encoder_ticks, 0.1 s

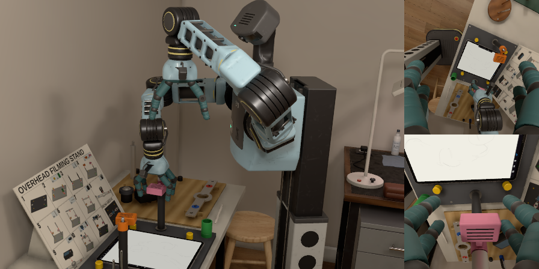R joints 87 17 -99 106 -91 91 -66, 358 -26 184, -7 -16 -98, 91 -42 0, 76, tips 18 -46 131, 19 46 131, -19 46 131, -19 -46 131. L joints 153 61 -107 115 -45 111 59, 312 237 512, 0 0 -100, 100 0 0, 112, tips 19 66 131, 19 -66 131, -19 -66 131, -19 66 131. Torso joints 739. Base. Camera 400 1413 820, -12 -95 -29, -99 11 4
3042,2246,922,3255,1010,3081,1292,76,18,-46,131,19,46,131,-19,46,131,-19,-46,131,3791,2737,829,3360,1536,3313,2718,112,19,66,131,19,-66,131,-19,-66,131,-19,66,131,739,0,0,2048

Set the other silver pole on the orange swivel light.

3044,2247,921,3268,1004,3078,1272,76,18,-46,131,19,47,131,-19,46,131,-19,-46,131,3790,2736,829,3360,1535,3312,2717,112,19,66,131,19,-66,131,-19,-66,131,-19,66,131,739,0,0,2048
